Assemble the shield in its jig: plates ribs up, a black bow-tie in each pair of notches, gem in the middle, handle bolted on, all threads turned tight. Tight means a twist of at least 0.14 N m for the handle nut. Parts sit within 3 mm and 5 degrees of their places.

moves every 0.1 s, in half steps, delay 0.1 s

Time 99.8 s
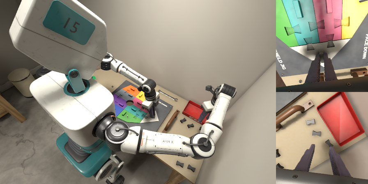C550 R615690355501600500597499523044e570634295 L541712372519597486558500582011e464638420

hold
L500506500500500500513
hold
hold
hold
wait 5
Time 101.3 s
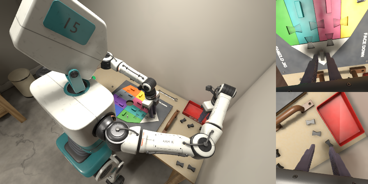C550 R615690355500600500597499523044e570634295 L541708372519597486557500582024e464636420

L475462606500456503500
L473482627500448503500
L471498633500444503500e445482557
L469502634500442503500
L469500634500442503500
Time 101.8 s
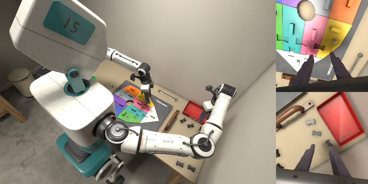C550 R615690355500600500597499523044e570634295 L534702403522598496515500599050e452631434

L468500633502442504500
L468500633502444504500
L469500634500444503500e465496524
L468502633499442502500e471492518
L469500632499442502500
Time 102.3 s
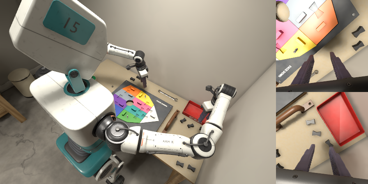C550 R615690355501600500597499523044e570634295 L525702440518598507461500592050e440629444

L469504629500446503500
L469510622500448503500
L475524596500458503500
L487534558500474500500
L494530525500488500500
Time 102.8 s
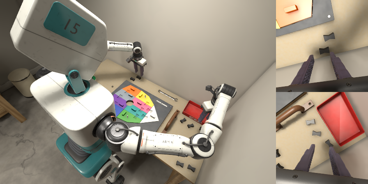C550 R615690355501600500597499523044e570635295 L518706470511599513425500566050e437632446

L498514509
hold
hold
hold
hold
L501522498
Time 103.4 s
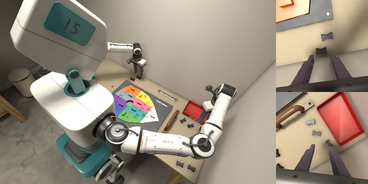C550 R615690355500600500597499523044e570635295 L517709472511599513423500563050e437634445

L501544498500502500500
L501552498
L502542501501502498500e507516498
L502524501
L500508500
